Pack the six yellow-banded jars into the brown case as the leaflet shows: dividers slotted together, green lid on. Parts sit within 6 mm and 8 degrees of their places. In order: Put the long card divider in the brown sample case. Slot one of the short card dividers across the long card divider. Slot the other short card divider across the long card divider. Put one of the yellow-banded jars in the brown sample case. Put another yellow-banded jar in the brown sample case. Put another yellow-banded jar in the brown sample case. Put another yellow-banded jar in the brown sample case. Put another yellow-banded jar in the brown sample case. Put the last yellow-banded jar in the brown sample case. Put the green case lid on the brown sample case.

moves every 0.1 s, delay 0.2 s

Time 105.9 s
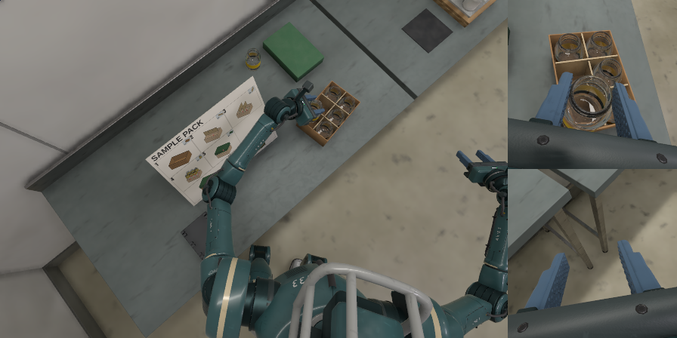C577 R674737319497564577600500504055e658720205 L552738358566565537545505411043e472722282

L505507500500500502500
L505504500
L507502500
L501501500500500495500
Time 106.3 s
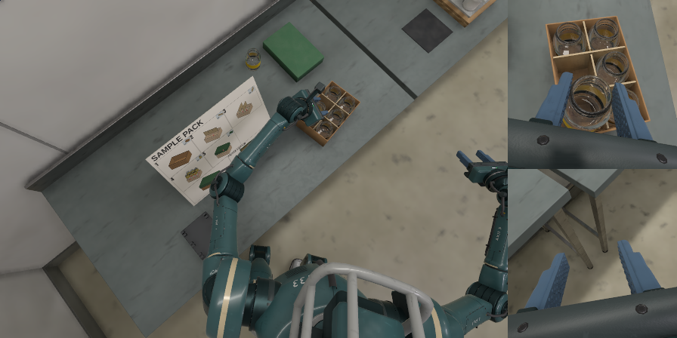C577 R674737319497564577600500504055e658720205 L556742359560571537545508411043e475720283

L493501500501500489500
L488502500501500486500
L490504499501500486500
L493510500501500491500
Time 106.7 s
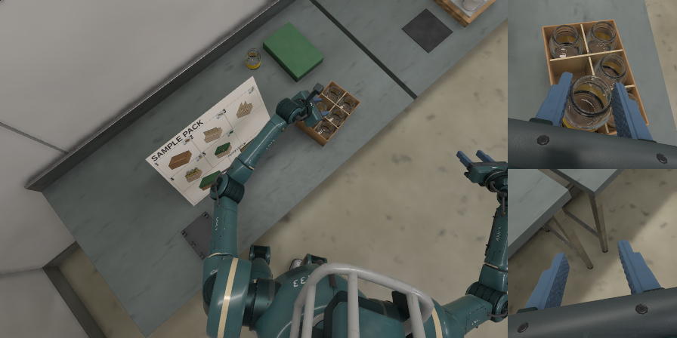C577 R674737319497564577600500504055e658720205 L555743359567564537545504411043e472725280

L496517500
L498521500
L499523499
L499522500
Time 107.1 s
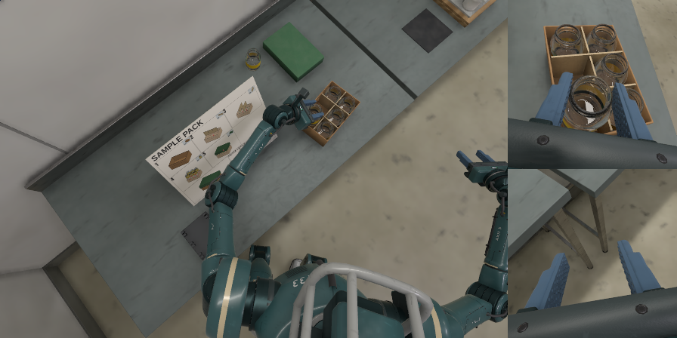C577 R674737319497564577600500504055e658720205 L553748359574556537545500411043e470730276

L500520500
L500515500
L500510500e504505497
L500505500
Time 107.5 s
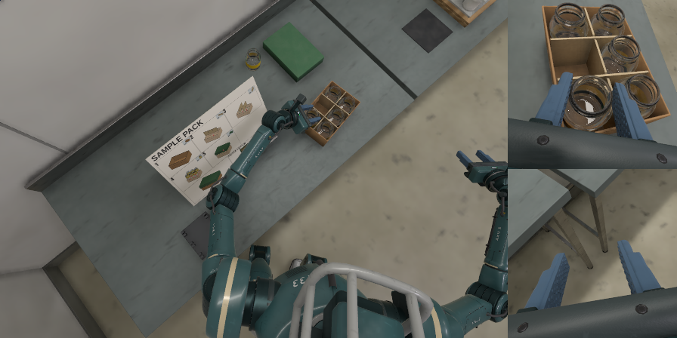C577 R674737319497564577600500504055e658720205 L552757358574556537545500411043e471732275

hold
hold
hold
L499501500500500500512
hold
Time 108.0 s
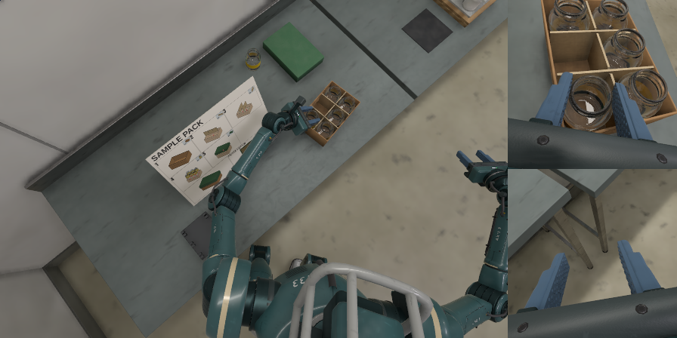C577 R674737319497564577600500504055e658720205 L552759358574556538545500411043e472733274

hold
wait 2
L500501500
hold
hold
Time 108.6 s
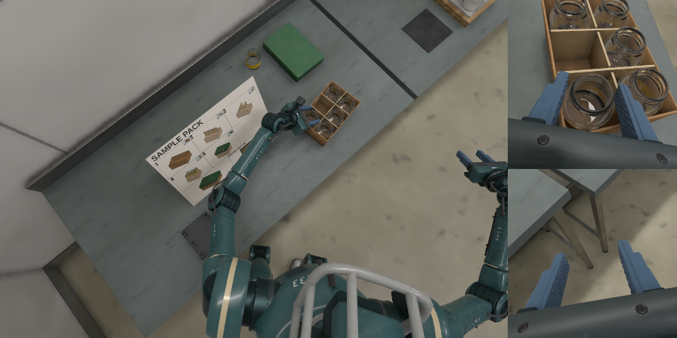C577 R674737319497564577600500504055e658720205 L552760358574556537545500411055e472733274

hold
hold
R500493500 L500487500
R500486500 L499473498
R500484500 L495461492500501500500
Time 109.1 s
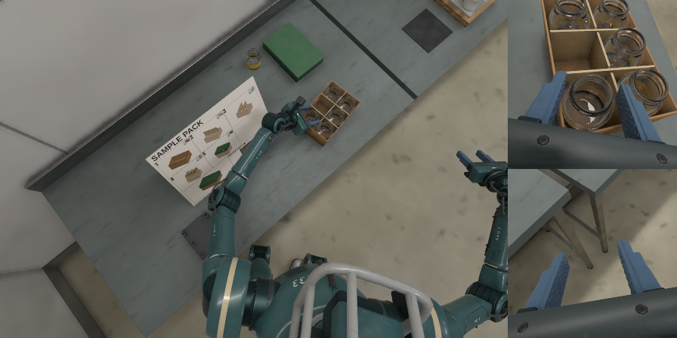C577 R674736319497564577600500504055e658720206 L553758358574556537545500411055e471732275

R500488500 L492456484499503501500
R500493500 L486457475499505501500
L481463467500507501500
L478468461500508501500e471500492
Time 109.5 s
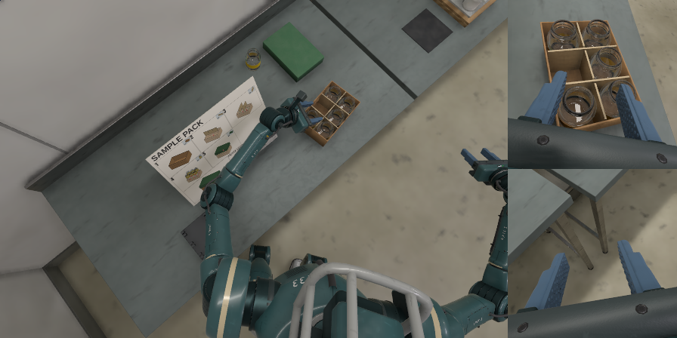C577 R674731319497564577600500504055e659718206 L549740352574557535542500409055e464729276

L478471459499508501500
L478476459499508501500
L478482460499507501500
L482490467499506501500
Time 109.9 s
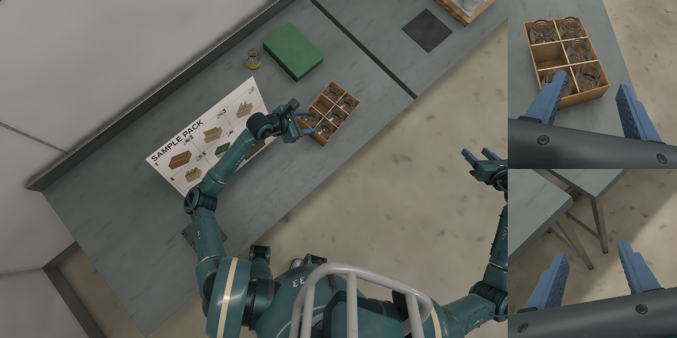C577 R674731319497564577600500504055e659718206 L540728335577558527532500405055e451729272

L487496477499505500500
L493499488
L498500496500501500500
hold
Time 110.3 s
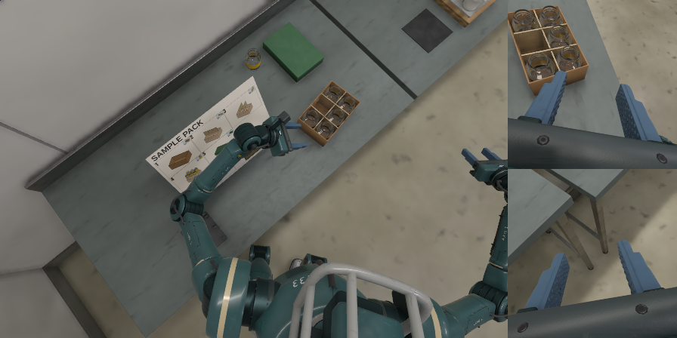C577 R674731319497564577600500504055e659718206 L534725325578559521526500404055e443729268

hold
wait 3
R499500501 L500501500
hold
hold
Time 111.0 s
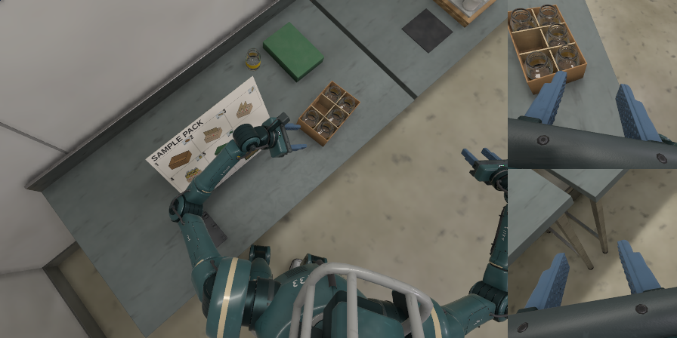C577 R674731319497564577600500504055e659718206 L534725325578559521526500404055e443729268

hold
B500499501
B501498502
B501496505
B502494507
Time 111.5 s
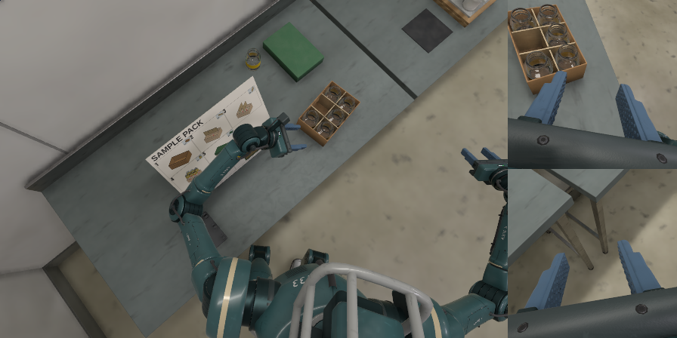C577 R674731319497564577600500504055e659718207 L534725325578559521526500404055e443729267

B503491510
B504488513
B504486515
B505484517
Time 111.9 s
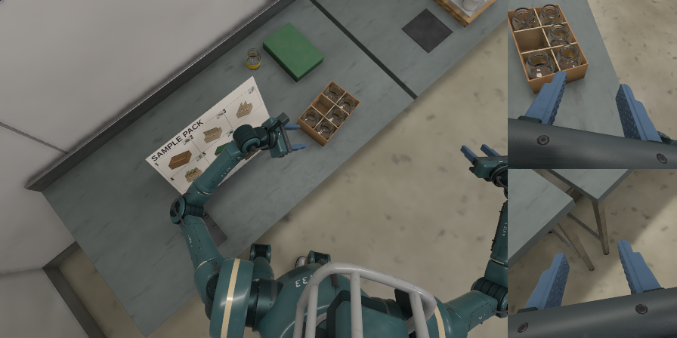C577 R674731323495564577600500506055e662718211 L534725325577559523529500404055e445729265

B506483520
B507481522
B507479524
B508476526
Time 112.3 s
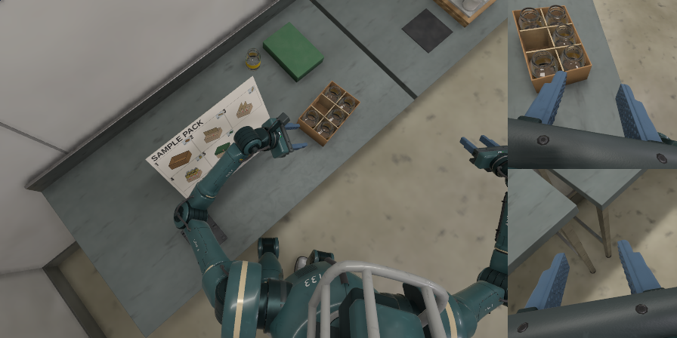C577 R674731332491564576599500512055e669718220 L534725326576559527534500406055e448729262

B509474529
B509472531
B510471532
B510470534
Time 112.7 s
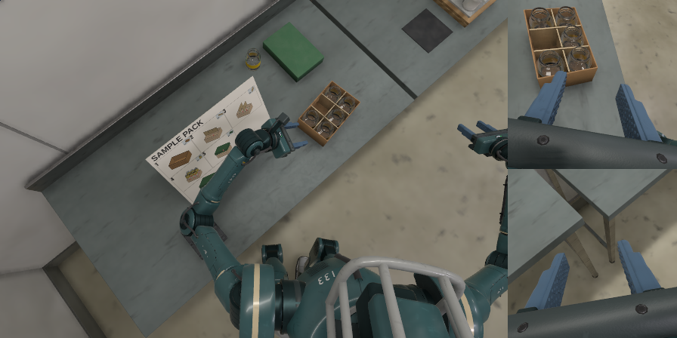C577 R673731345485564575598500520055e677718233 L534725328574559533541500409055e454729256

B511469535
B512467537
B512465539
B512464540
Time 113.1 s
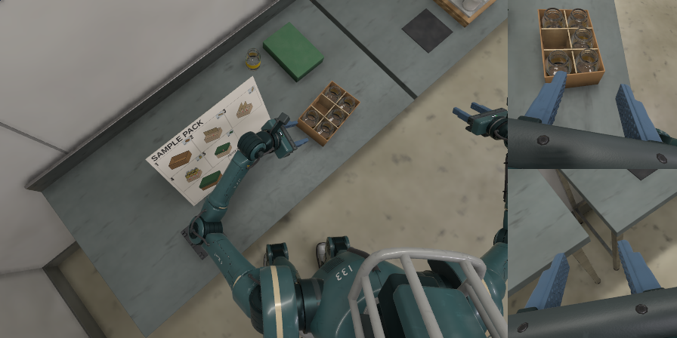C577 R670731361477564573595500530055e686718251 L533725330570559541551500414055e462729250

B513464541
B514463543
B514462543
B514460544
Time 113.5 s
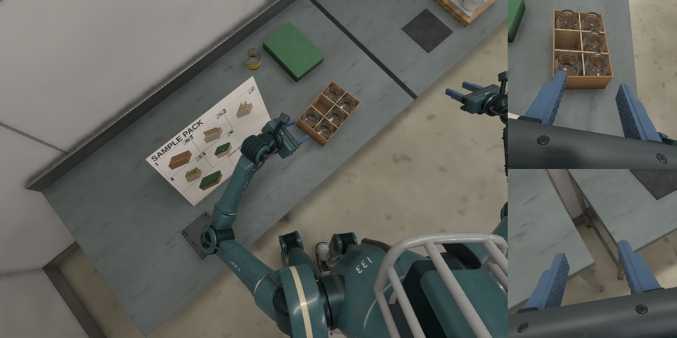C577 R665731379469564570591500541055e694718273 L533725332564559549561500420055e471729245

B514460544
B514460545
B514460546
R500500500 B514460546
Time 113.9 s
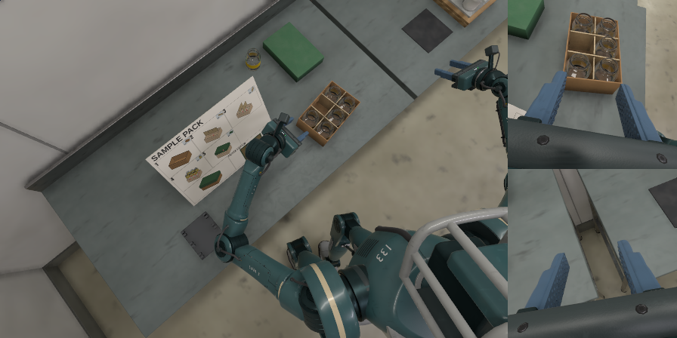C577 R657731399460564565585500553055e700718297 L532725335557559557571500429055e483729240

B515459546
B515459545
B514460545
B514460545
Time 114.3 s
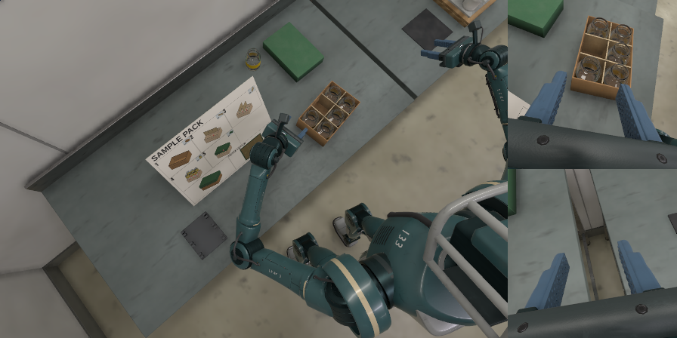C577 R645731418451564559577500564055e702718323 L530725337549559564580500439055e495729236

B514460545
B514461544
B513462543
B513463542
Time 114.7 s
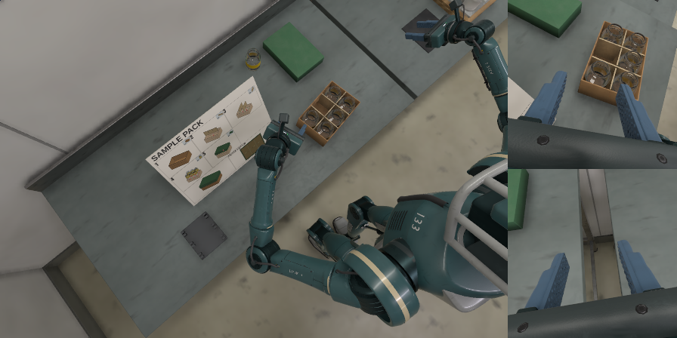C577 R632731435444564552568500574055e701718348 L529725339540559570587500451055e507729235

B513464541
B513464540
B512465539
B511467537
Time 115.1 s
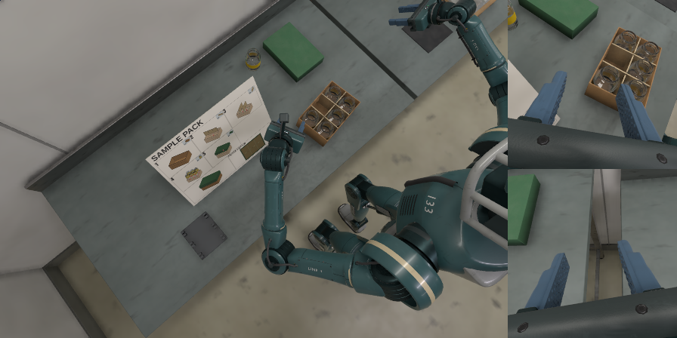C577 R617731448438564545558500581055e696718371 L527725341531559575592500462055e518729234

B511469536
B511470534
B510471532
B509473530
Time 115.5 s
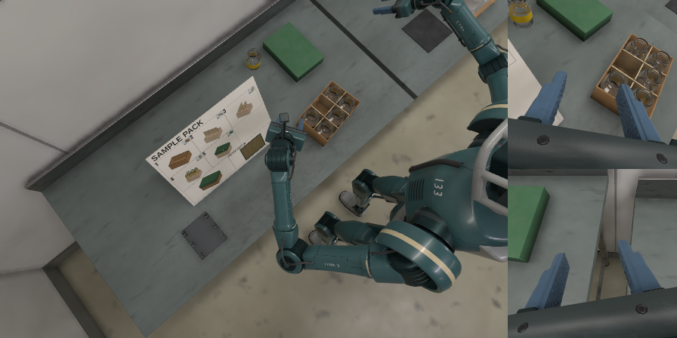C577 R603731459433564538549500587055e691718390 L525725342522559578596500472055e528729235

B508475528
B508477526
B507479524
B506481522
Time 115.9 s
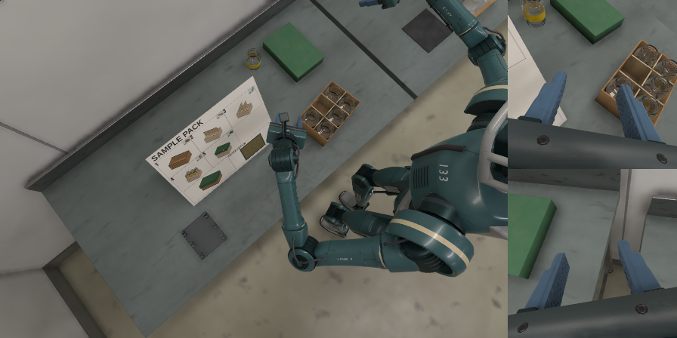C577 R591731466430564532541500591055e685718405 L524725343515559579598500481055e536729237

B506482519
B505484517
B504487514
B503490512
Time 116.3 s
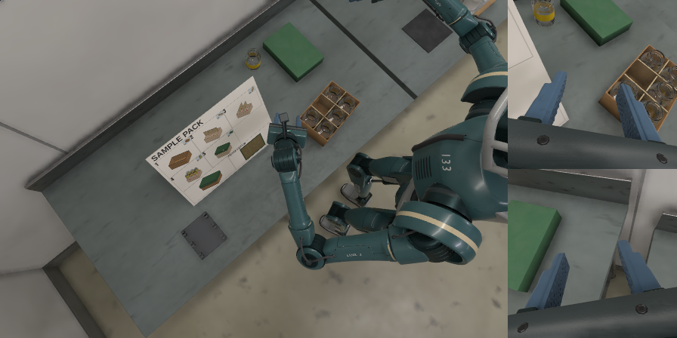C577 R582731471428564527535500594055e680718415 L523725344510559580599500487055e541729238

B503492510
B502494507
B501496504
hold
